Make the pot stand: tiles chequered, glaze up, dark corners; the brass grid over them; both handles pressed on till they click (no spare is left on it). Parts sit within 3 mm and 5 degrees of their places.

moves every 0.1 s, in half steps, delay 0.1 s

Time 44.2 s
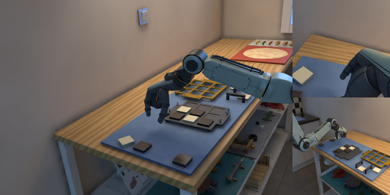C523 R493618483473595484441497581031t520521649i519591650m508552589r487548580e606582435

R413510454496516503500
R417514456496516503500
R438518466496512501500
R461520477498508500500
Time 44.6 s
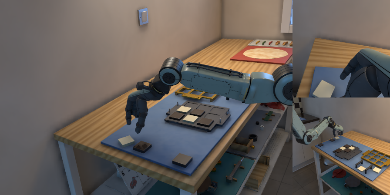C523 R474621473470594485452499588031t520521649i519591650m508552589r487548580e592577434

R484512491
R498502498
hold
hold
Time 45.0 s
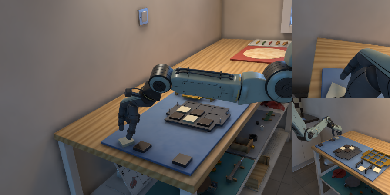C523 R468623470470594486455499589031t520521649i519591650m508552589r487548580e587574433

R500518502t500499500i500501500
R500532502498502500500t500496500i500503500
R500534500i500503500
R500528500
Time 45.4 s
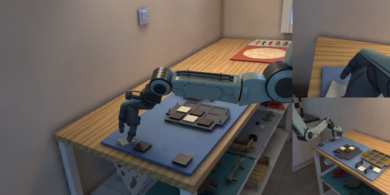C523 R468627470470594485456500590033t520520649i520592650m508553589r487548580e587574433

R500522500
R500516500
hold
R502506500
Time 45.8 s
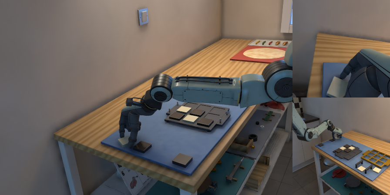C523 R468631470469594485456500590037t520518649i520594650m508553589r487548580e587574433

hold
R500506500502500500500
Rt499500500
hold
Rt499503500i500498500
Rt499506500i500494500
Rt500510500i500491500
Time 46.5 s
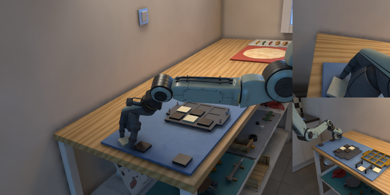C523 R468631470469594485456500590037t520518649i520594650m508553589r487548580e587574433

Rt500511500i500494500
Rt499504500i500494500
Rt499500499i500496499
Rt499504499i500493499m500500498r500500498
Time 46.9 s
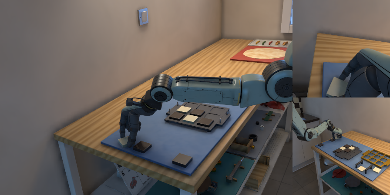C523 R468631470469594485456500590028t521523649i520587651m508553589r487548580e587574433

Rt499506499i500493499m500500496r500500496
hold
Rt499508499i501493499m500500496r500500496
R502502500m500500496r500500497
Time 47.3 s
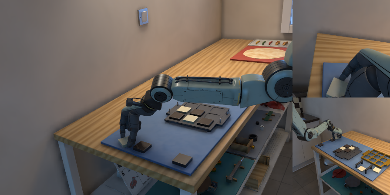C523 R468632470469594485456500590028t521522649i519585650m508553585r487548576e587574433

R502488500m500500496r500500497
R507470503m500500496r500501497
R526456509502496500500
R550452516504490499500t501508499m500501497r500501498
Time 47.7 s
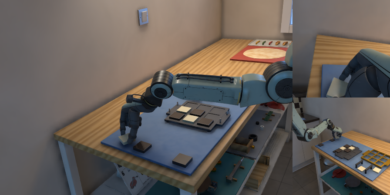C523 R469627471469594486456499590027t519523649i520585650m508553580r487549572e587575433

R573458526506486499500
R586466531506484499500r500501498
R592476532506484499500
R594482532506484499500
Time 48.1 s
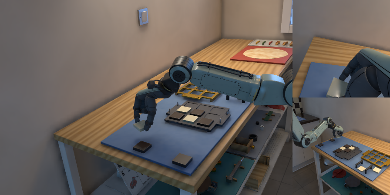C523 R486619477471595487447496584028t520523649i520585650m508554578r487550569e600580433

R597488533508482498500
R597490533508482498500
R595494534505482497500
R595496534505484497500
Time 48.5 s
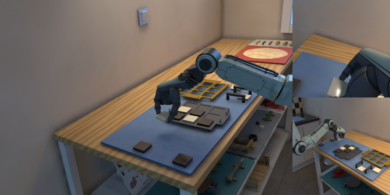C523 R507616484474596489436491576028t520523649i520585650m508554578r487550569e617585431

R595498534508484498500
R595500534508484498500
R597504533507484496500
R594506532507482496500
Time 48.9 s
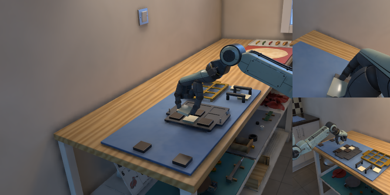C523 R529616492476597491427488567028t520523649i520585650m508554578r487550569e629587427

R592510532505484497500
R586514531505486497500
R566518523505488497500
R544522514504492497500t502507499
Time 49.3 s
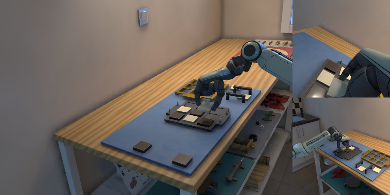C523 R548618499478597493419486557028t520523649i520585650m508554578r487550569e635587421

R520514508
R505504503
hold
hold
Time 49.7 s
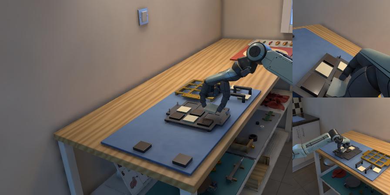C523 R552621501479598493418486555028t521523649i520585650m508554578r487550569e636587420

R498510500
R498522500502500500500
R500524498
R500520500
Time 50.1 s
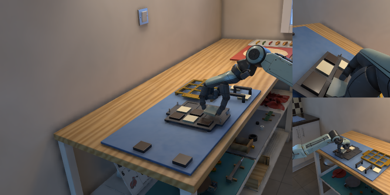C523 R552624501479598494418486555028t521523649i520585650m508554578r487550569e636587420

R500516500
R500510500
hold
R500502498
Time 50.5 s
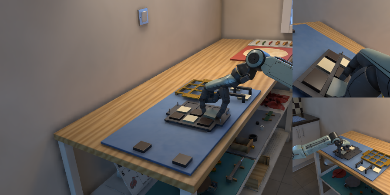C523 R552627501479598494418486555028t521523649i520585650m508554578r487550569e637587419

R501500496
R501500494
R501500494
R501500494
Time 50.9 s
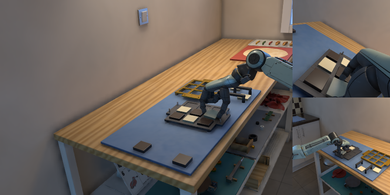C523 R552627500479598494418486555028t521523649i520585650m508554578r487550569e637587419

hold
hold
R500504502489500498500t501505500i501494499
R501506504479502496500t500502500i500498500
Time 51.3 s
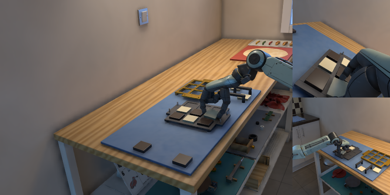C523 R552627499479598493418486555027t520524648i519586650m508554578r487550569e638587418

R499506504t500499500i500499500
R500500502494500499500i500500499
R500486498t500498500i500501500
R493470495i500501500
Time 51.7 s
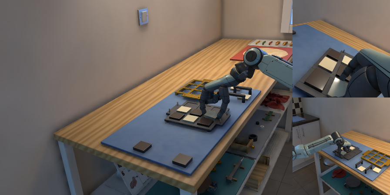C523 R552627500481597484418493557029t520523648i519587650m508554578r487550569e635587422

R470464484t500497500i500503500m500500502r500499502
R445470470498500500500t500499500i500504500m500499506r500499506
R424478458496502499500i500503500m500499508r500499507
R415484452496502499500i500501500m500500507r500499507
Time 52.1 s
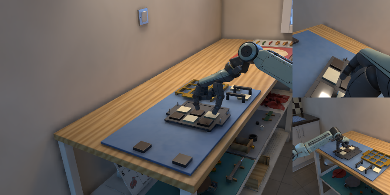C523 R544620495481597484418493557032t520521649i519591650m508553582r487549573e634587424

R412488449496500501500m500500505
R412492451495500503500r500500503
R412496451495502503500m500500502
R412498451496502501500i500499500
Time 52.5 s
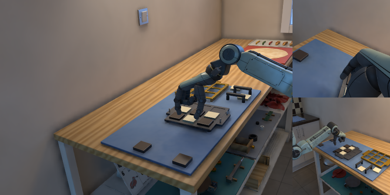C523 R524618483481596480419496558032t520521649i519591650m508552588r487549579e628587428

R412500451496502501500m500500501
R412502451494500501500
R410504451494500501500
R412506451496502503500
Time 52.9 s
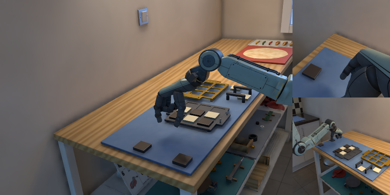C523 R505618472481595477419498559032t520521649i519591650m508552589r487549579e618585431

R415510452496502503500
R419516455496502501500
R438520466
R461520477498500502500
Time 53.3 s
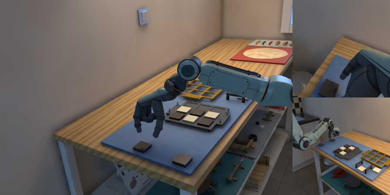C523 R485622460481595475420500560032t520521649i519591650m508552589r487549579e604582433

R484512491
hold
hold
hold
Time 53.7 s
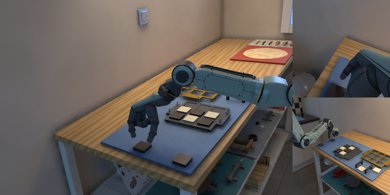C523 R483623459480594474420499560032t520521649i519591650m508552589r487549579e603581432

R500518500t499499500i500502500
R500532500t499497500i500504500
R500534500
R500530502t500498500
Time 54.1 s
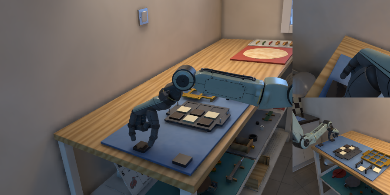C523 R483628459480594474420499560035t519519649i519594650m508552589r487549579e603581432

R500524500
R500516500500500500500
hold
R502508500
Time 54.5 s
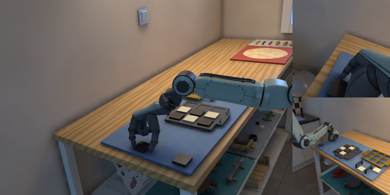C523 R483631459480594474420499560037t520518648i519595650m508552589r487549579e603581432

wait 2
Rt500504500i500496500
Rt500507500i500493500
Rt499511500i500490500
Ri500494500
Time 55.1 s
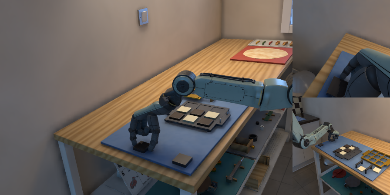C523 R483632459480594474420500560031t520521649i519590650m508552589r487549579e603581433

Rt499503500i500494500
Ri500495499
Rt500505499i501492498m500500496r500500497
Ri501493499
Rt499507499i501493499m500500496r500500496
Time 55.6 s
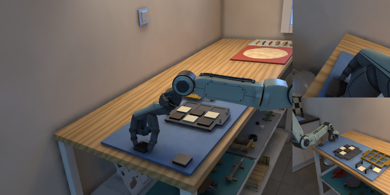C523 R483632459480594474420500560027t521523649i520586650m508552587r487549578e603581432

Rm500500496r500500497
R502498500m500500496r500500497
R502482500m500500496r500500497
R509462513t500508499m500500496r500500497
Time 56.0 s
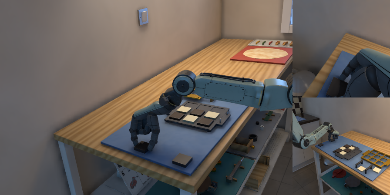C523 R483631459480594474420500560027t520523649i520586650m508552582r487549574e603582432

R523448532502500502500
R539452551504498501500m500501498r500501498
R551462567506498501500
R559472578508498498500
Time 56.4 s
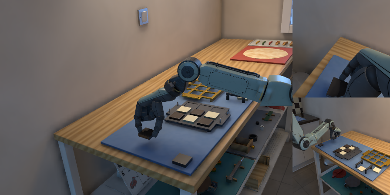C523 R489621468479595476419497559027t519523649i520586650m508553578r487549571e606582434

R559480580508498498500t501507499r499501499
R559484580506500501500
R561490579506500501500
R561492579508498498500
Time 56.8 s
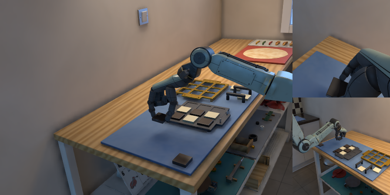C523 R503617486479596481419494558027t520523649i520586650m508553578r486551569e611583436

R559494580508498498500
R559496580508500500500
R561498579508500500500
R561500579508498498500
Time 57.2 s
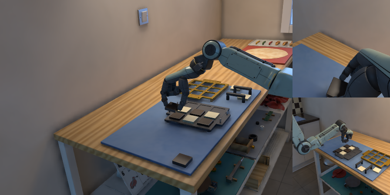C523 R516616504479597487418490557027t520523649i520586650m508553578r486551569e615584440

R560502582508498498500
R559508580506500501500
R558514576506500501500
R550516563508498498500
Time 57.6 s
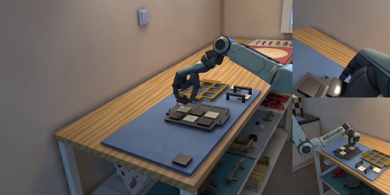C523 R529617522479597491418487556027t520523649i520586650m508553578r486551569e618583445

R534518546
R520516527t502508499
R508508511502502500500
hold
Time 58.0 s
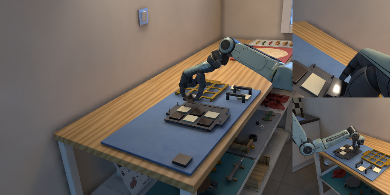C523 R536621531479598494417486555027t521523649i520586650m508553578r486551569e619582449

hold
hold
hold
R498510498502498500500
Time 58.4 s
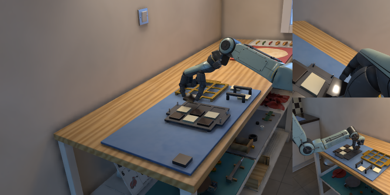C523 R536621531480598495418486555027t521523649i520586650m508553578r486551569e619582449

R498522498
R500524498
R500520500
R500514502
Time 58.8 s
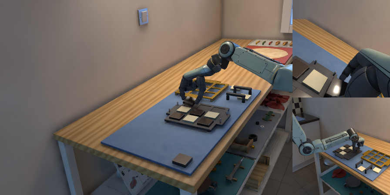C523 R536625531480598495417486554027t521523649i520586650m508553578r486551569e619582448

R500510500
hold
hold
R502498498
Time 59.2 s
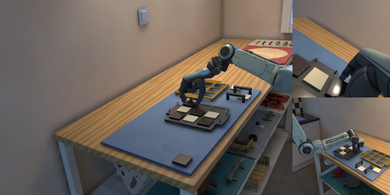C523 R536627531480598495417486554027t521523649i520586650m508553578r486551569e619582448

R501500496
R501500494
R501500494
R501500496
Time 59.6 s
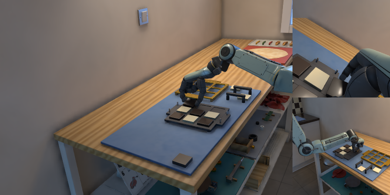C523 R536627530480598495417485554027t521523649i520586650m508553578r486551569e620583447

hold
hold
R500504502489500496500t501505499i501494499
R499506504479502496500t500502500i500498500
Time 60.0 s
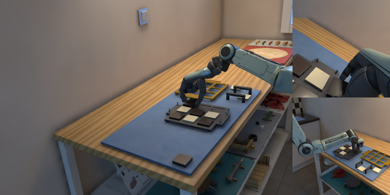C523 R536627530480598494417486554027t520524649i519587650m508553578r486551569e620583447

R499506504485502497500t500499500i500499500
R500500502t500499500i501500500
R502484498t500499500i500501500
R506470499t500498500
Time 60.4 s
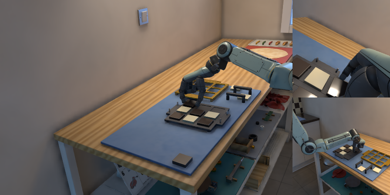C523 R536627530482597486417493556028t520523649i520588650m508553578r486551569e618581452

R528464507502500498500i500503500m500499504r500499503
R555468511503502495500t499499500m500500507r500499506
R577476515505504493500m500500507r500499507
R589484516505504493500m500500507r501499506
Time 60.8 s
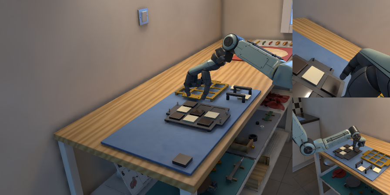C523 R545620532484598488418494557031t520522649i520590650m508553583r486550574e620582451

R593490518505502493500r501499504
R594494520504502491500
R594496522506504491500m500500501r500500501
R596500519506504491500m500500501
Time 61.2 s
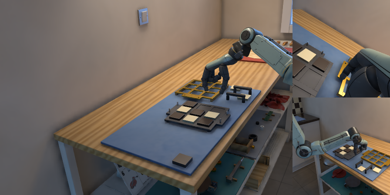C523 R566618537489599493419495559031t520521649i520591650m508553589r487548579e626583448

R595504517506504491500
R594506520506504491500
R590512518504504489500
R583516518504502491500
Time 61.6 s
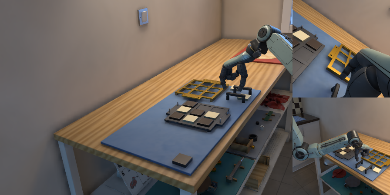C523 R587619541495600498421497561031t520521649i520591650m508553589r487549579e631584446

R564520513505502493500
R540522508
R517514503
R504504501
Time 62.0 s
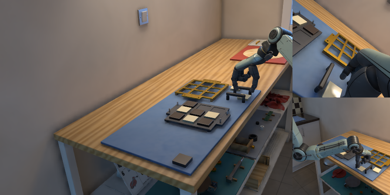C523 R599623544499600500422499562031t519521649i520591650m508553589r487549579e633585445

hold
R500500500
R500502500t500499500i500501500
R500516500t500496500i500504500
R500530500
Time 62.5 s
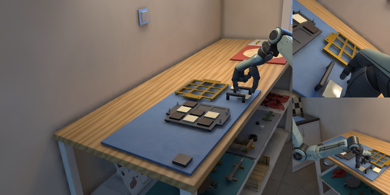C523 R599624544499600500422499562032t519521649i520591650m508553589r487549579e634585445

R500534500
R500530502
R500522500
R500516500502500498500
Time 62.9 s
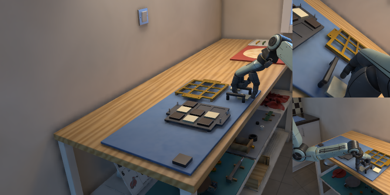C523 R599631544499600500422499562037t519518649i520595650m508553589r487549579e634585444

hold
hold
Rt500503500i499498500
Rt500506500i499495500
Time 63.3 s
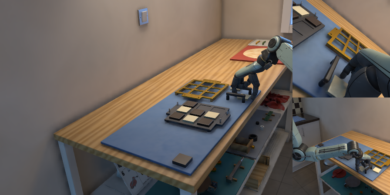C523 R599632544500600501421499562037t519518649i520594650m508553589r487549579e634585444

Rt500509500i500491500
R502506498t500504500i500494500
Rt500504500i501494500
Rt500499500i500498500
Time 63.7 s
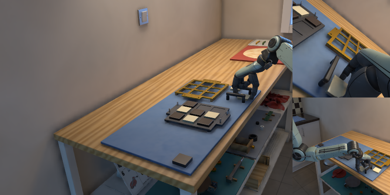C523 R599631544500600501422499562029t519523649i519588650m508553589r487549579e634585444

Rt501503499i501494499m500500499r500500499
Rt501506499i501492498m500500496r500500496
Ri501493499
Rm500500496r500500496
R500502498m500500496r500500497
R500488498m500500496r500500497
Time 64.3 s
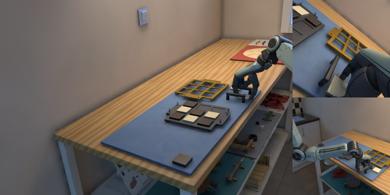C523 R600632544500600501422499562027t520524648i520587650m508553584r487549574e634585444

R498468498t500506499m500500496r500501497
R491444498
R480430490502500502500m500501497r500501498
R457430480506498501500
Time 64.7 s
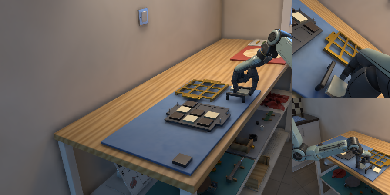C523 R598623544500600501422499562027t520524648i520587650m508553580r487550571e633585444

R433440471508496500500r500501498
R417456464508496500500
R410470459510496500500
R408484460513496502500
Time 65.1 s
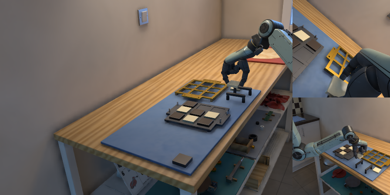C523 R583611537500600508420495560027t520524648i520587650m508554578r487551569e631585441

R408494460511496502500
R408502460511496502500
R408512460513496502500
R412528461511496502500
